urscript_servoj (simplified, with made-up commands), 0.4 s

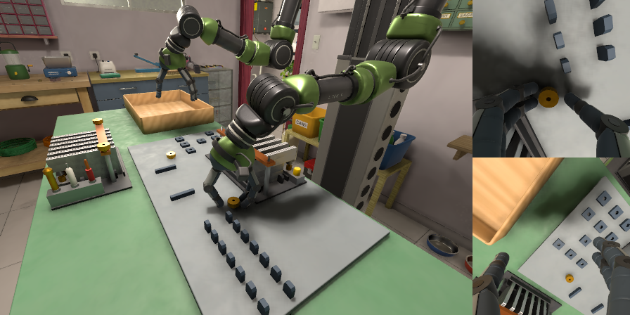R joints 6 8 104 -23 -79 -145, 556 -312 168, 0 0 -100, -73 68 0, 118, tips 0 -70 147, 12 66 148, -12 66 148. L joints -6 12 76 14 -50 157, 599 148 30, 0 0 -100, 92 -39 0, 36, tips 0 27 146, 12 -26 147, -12 -26 147. Torso joints 783. Base. Camera 804 479 348, -48 -74 -47, -85 53 2
right: servoj([0.1034, 0.1456, 1.8090, -0.4031, -1.3797, -2.5326])
right: rq_move(16)
right: set_thumb([0.000, -0.070, 0.147])
right: set_index([0.012, 0.066, 0.148])
right: set_middle([-0.012, 0.066, 0.148])
left: servoj([-0.1006, 0.2021, 1.3294, 0.2463, -0.8679, 2.7463])
left: rq_move(182)
left: set_thumb([0.000, 0.027, 0.146])
left: set_index([0.012, -0.026, 0.147])
left: set_middle([-0.012, -0.026, 0.147])
set_torso([0.783])
set_base([0.000, 0.000, 0.0000])

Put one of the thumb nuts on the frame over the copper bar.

right: rq_move(13)
right: set_thumb([0.000, -0.066, 0.146])
right: set_index([0.012, 0.063, 0.147])
right: set_middle([-0.012, 0.063, 0.147])
left: rq_move(197)
left: set_thumb([0.000, 0.021, 0.146])
left: set_index([0.012, -0.020, 0.147])
left: set_middle([-0.012, -0.020, 0.147])
set_base([0.000, 0.000, -0.0002])
